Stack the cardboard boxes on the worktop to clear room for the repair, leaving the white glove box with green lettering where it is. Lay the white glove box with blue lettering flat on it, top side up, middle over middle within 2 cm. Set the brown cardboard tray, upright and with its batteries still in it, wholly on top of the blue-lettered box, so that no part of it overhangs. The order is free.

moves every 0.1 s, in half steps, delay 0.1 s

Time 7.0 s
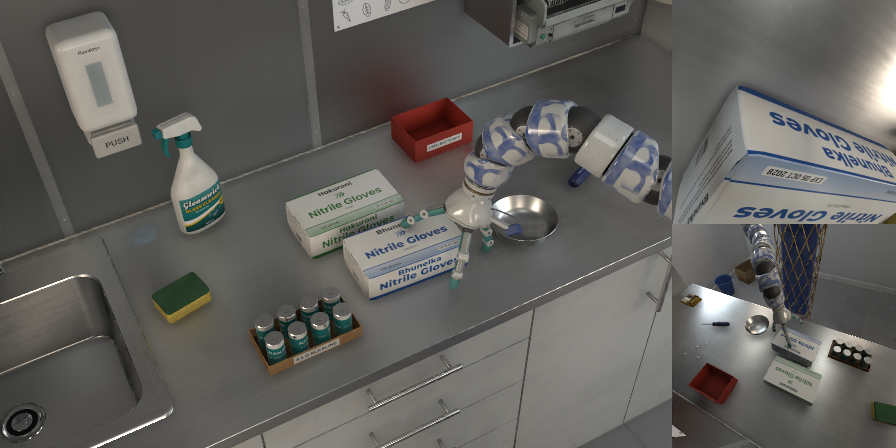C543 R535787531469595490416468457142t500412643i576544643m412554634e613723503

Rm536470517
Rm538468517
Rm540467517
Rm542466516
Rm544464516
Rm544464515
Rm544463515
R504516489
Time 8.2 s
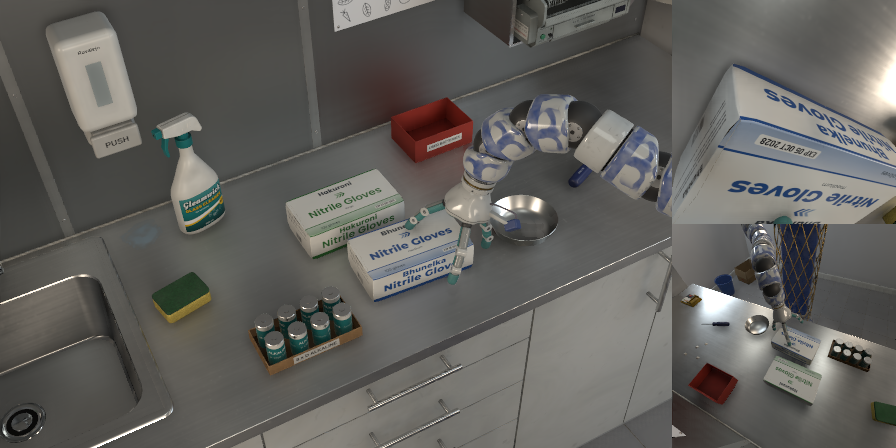C543 R534782531471595489414469459142t500412643i576544643m429538646e611719505

R489460535490506485500
R486480548m515486502
R487494555495502493500m499496500
R488500549m488503499
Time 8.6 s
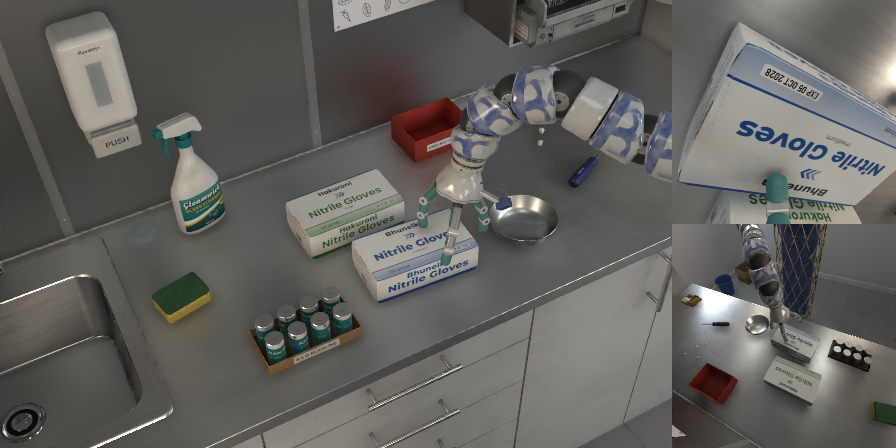C543 R532777538476596486412473462132t500412644i576544643m456518652e608710519

R491502532m479511497
R495502516m477518495
Rm480520493
Rt500499500m486516494
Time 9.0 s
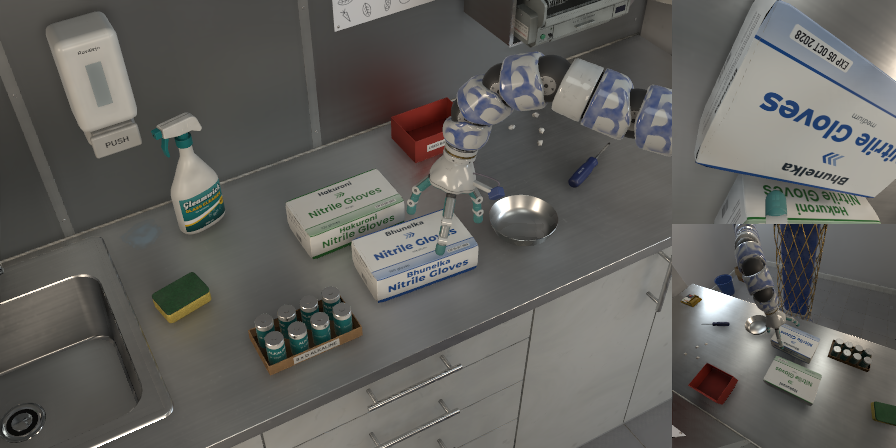C543 R531778543477596485411474462142t500412643i576544643m432534648e607706525

Rm491510495
Rt500501500
Rt500501500
Rt500500499i501501500
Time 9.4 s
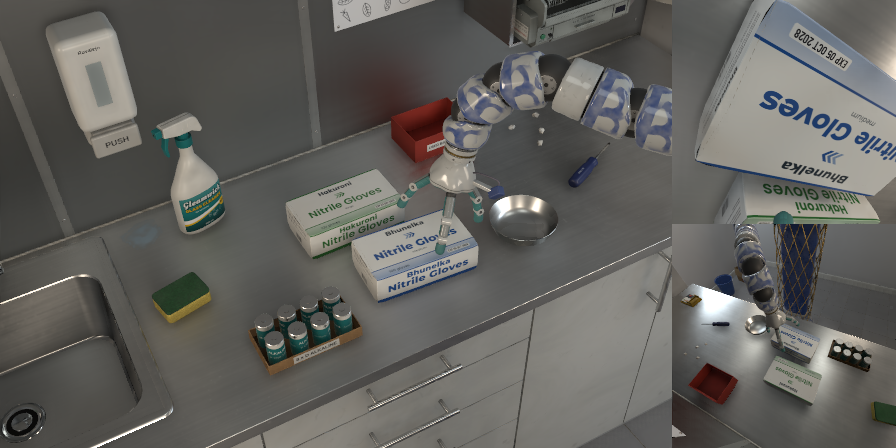C543 R531777543477596486411473462142t500412643i576544643m424544643e607706525

R508504493501502503500m499501499e516506496
R517510487504504505500e530516480
R523516481507506508500t500499500e539530465
R513524482
R503534488
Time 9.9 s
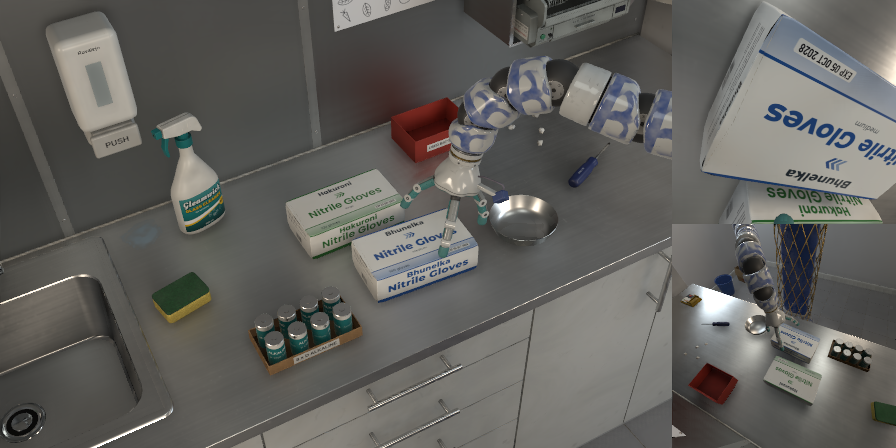C543 R533779541474596488411472464142t500411643i577545643m423544643e612710521

R496536495e501512505
R496534495e500504512
R499520497e501496514
hold
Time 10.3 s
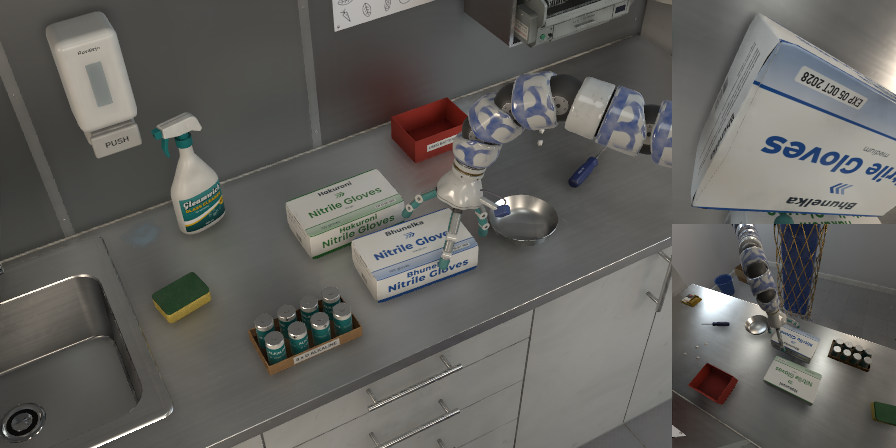C543 R533785540473596489411471464142t500411643i577545643m423544643e612711521

hold
hold
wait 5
R498500496499500502500t500506503i494497503m504498502
hold
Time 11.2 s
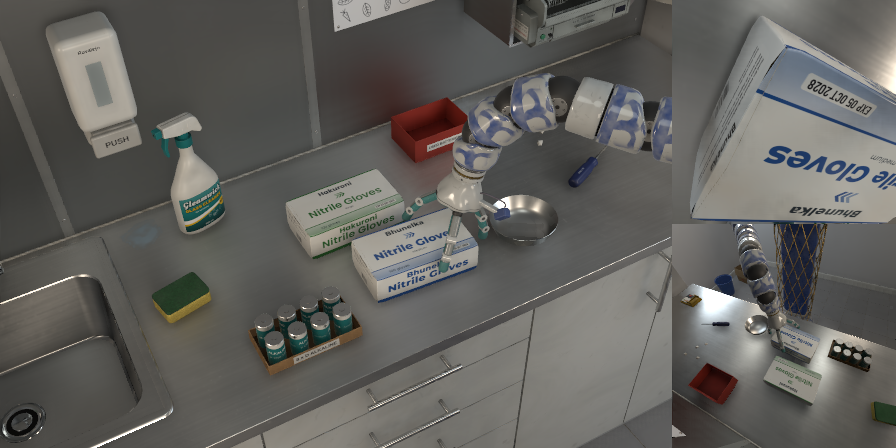C543 R533786540473596489411471464142t500411643i577545643m423544643e613711522

Rt500505503m503498503
R501500498501500503500i497498502m502499502
Rt500501501i497498501m503499502
R502500497500500504500t500502501i494496501m505497502
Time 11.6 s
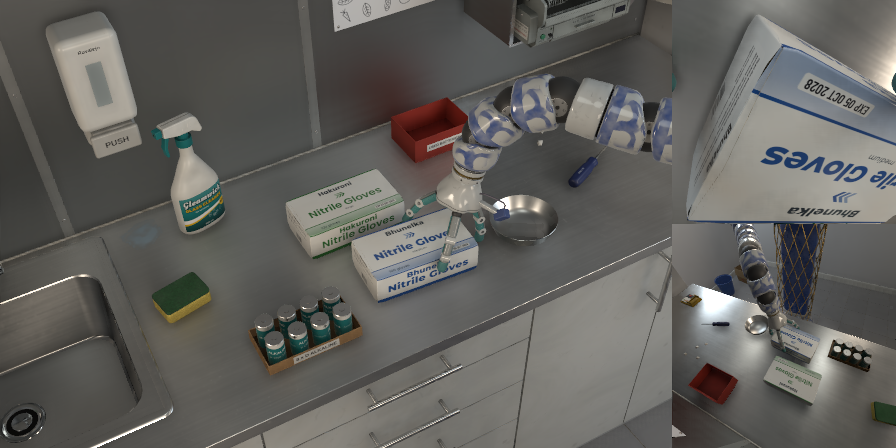C543 R532786540472595489412470464142t500417646i571542646m426542645e613712522

R500500496t500504500i497498500m505497501
R500500496498500503500t500505500i501500500
R501502498498500503500i502501500m501500500
R501502498498500503500t500504500m499501500
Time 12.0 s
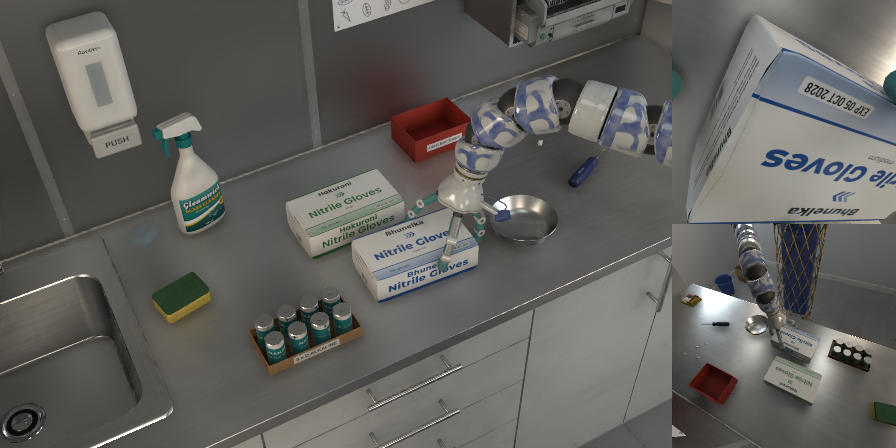C543 R532786540470595488412468464142t500422647i570540646m431540646e614713522

R500502496498500503500t500504500
R500500496498500503500
R500502496498500503500t500503500
R502502497497500505500
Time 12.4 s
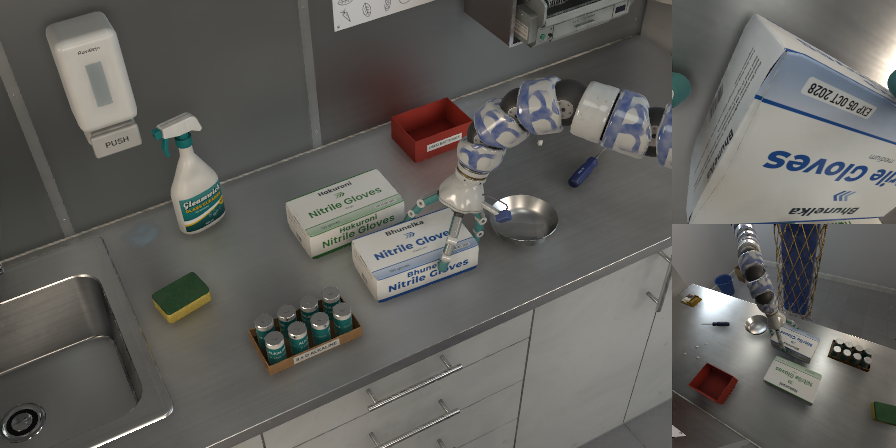C543 R532786540468594487413465465142t500426647i570540646m430541646e616714522

Rt500502500
R501500498499500506500t500499500
R501500498t500501501i493496503m507496503
R501500498499500506500t500507502i485492505m515491505
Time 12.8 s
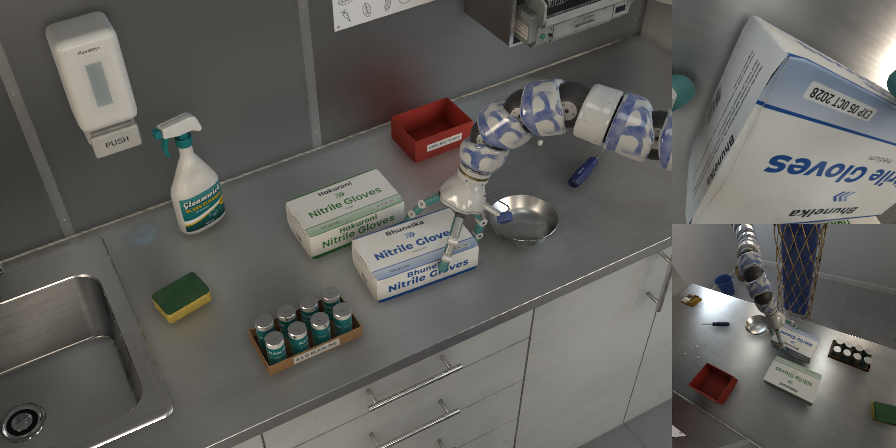C543 R532787540465593486414462465141t500427647i570540646m429541646e617716521

Rt500514503i477487506m524486506
R500502500t500515502i476487504m525487505
Rt500510501
Ri477490504
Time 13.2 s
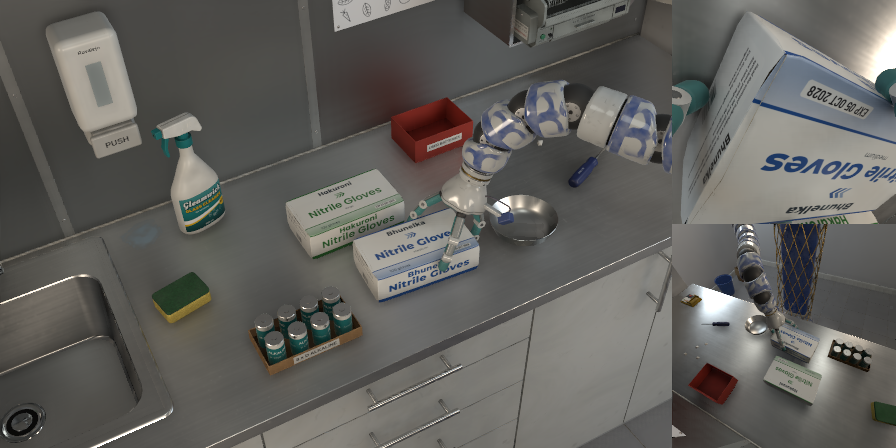C543 R532787539463592485415460465126t500437649i566535648m433535648e618716521

hold
R500498500i477491504
R500482500501500498500
R500458500
R499424502i477493504
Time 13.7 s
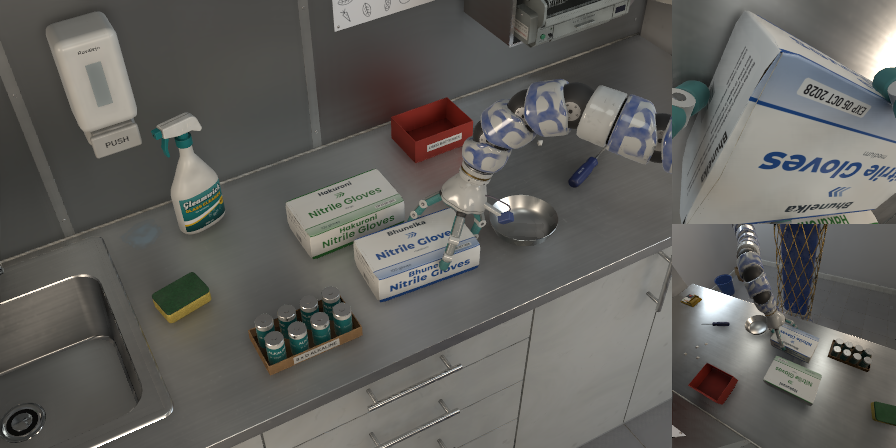C543 R532786540464592485415461465125t500436649i566533648m434534648e618716521

R495396501500504500500t500508501m522493504
R480376511499512502500
R464374523499522502500
R444392537500534500500
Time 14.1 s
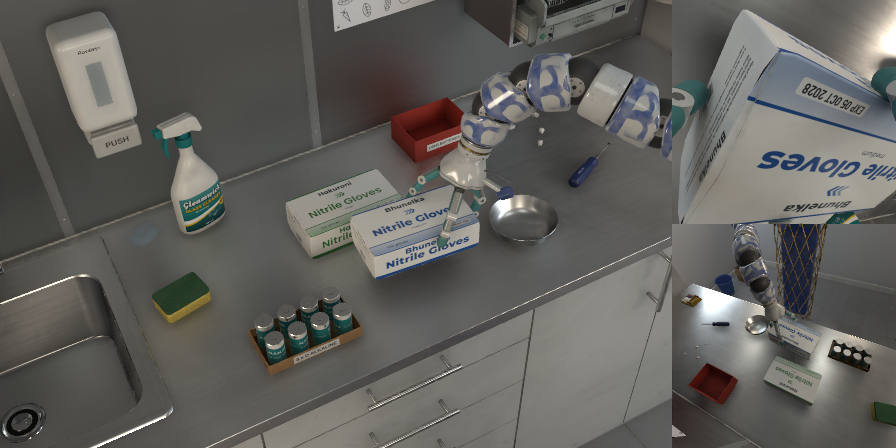C543 R530767542464592487413462470125t500436649i565533649m433533648e615706522

R428410544502542501500i478495504
R423426550502546501500
R424438548501544503500m523494504
R430446545501542503500i477495503
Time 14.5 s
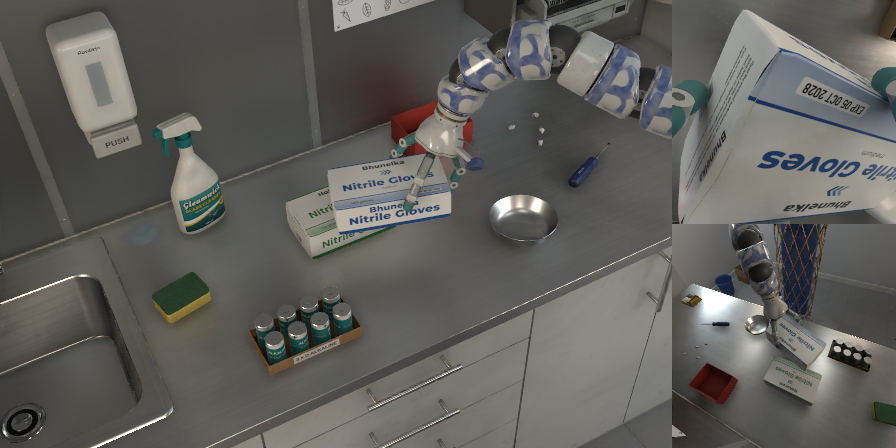C543 R517754550463593497408463493125t500436649i565533649m433533648e605693526

R438450543501538503500
R443454539501536503500
R449458537502534504500
R453462533502530504500
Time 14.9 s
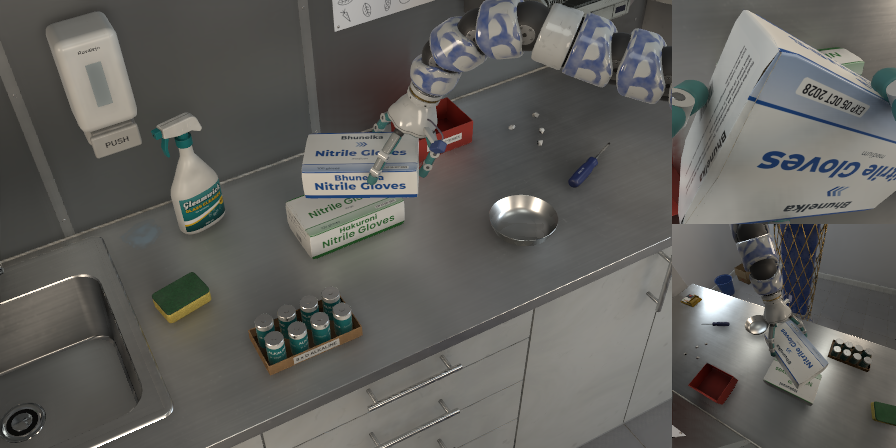C543 R507746558463593505408463513125t500436649i565533649m433533648e595678528

R462468526502524504500
R472472521501520503500
R484484512m523495504
hold
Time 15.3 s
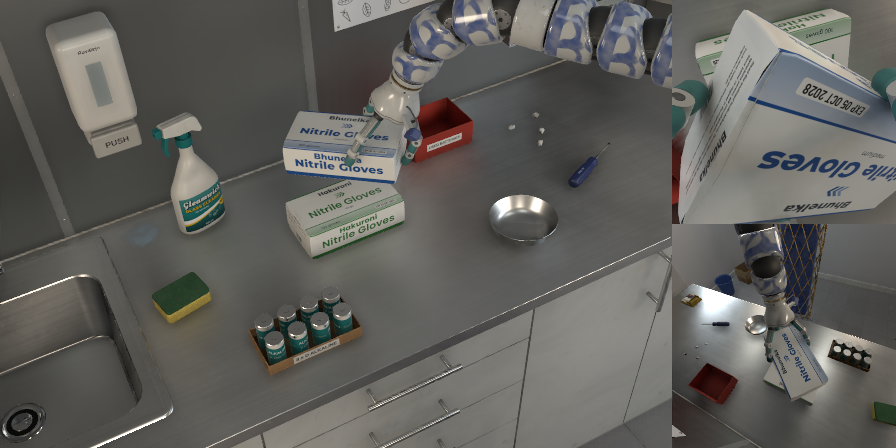C543 R501742562463592509411462524125t500436649i565533649m433533648e587668526

hold
hold
R501496498503500502500
hold
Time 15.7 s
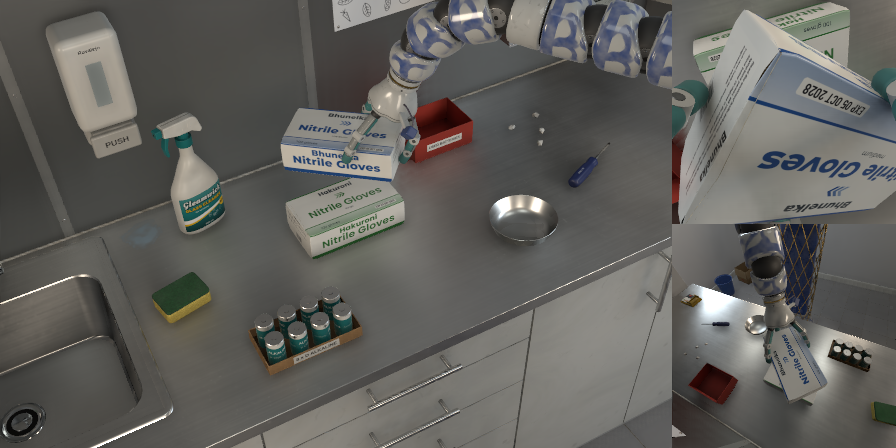C543 R501742562463592510411462525125t500436649i565533649m433533648e586668526

R501496498
hold
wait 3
R504494500
hold
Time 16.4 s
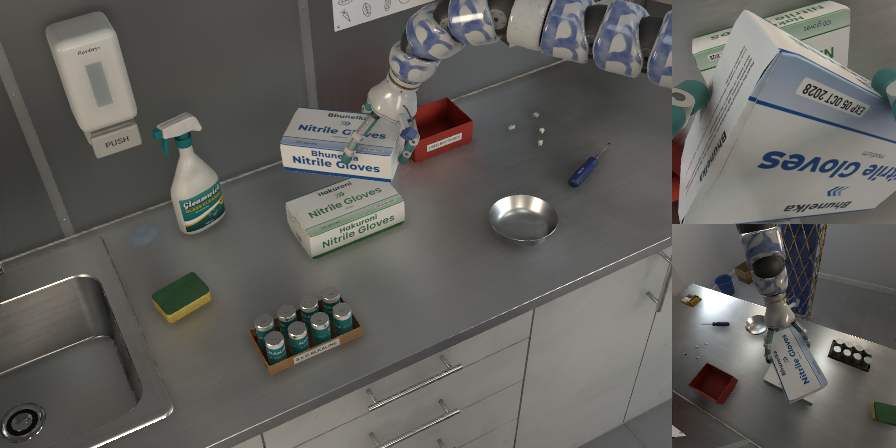C543 R501742562463592511411461525125t500436649i565533649m434534648e587668526

hold
hold
Ri477496504m523496504
R501502498
R501514498e500518500
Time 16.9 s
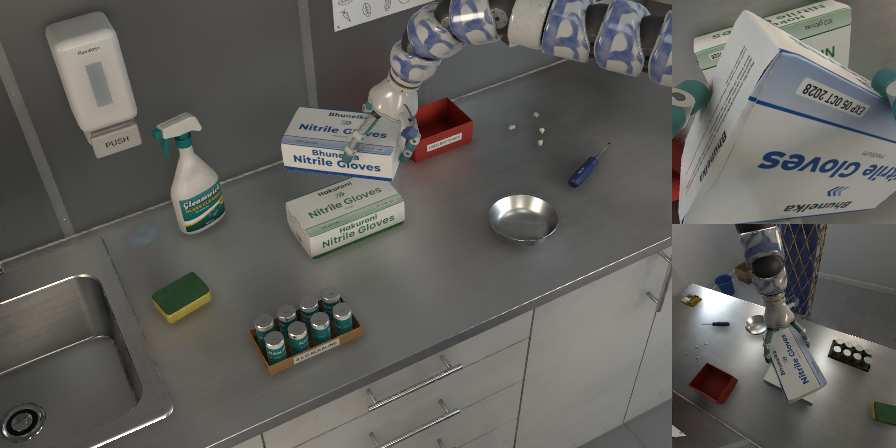C543 R501742563463592511411461525125t500436649i565534649m434534648e587668526

R502532497m523495504
R502538497
hold
hold
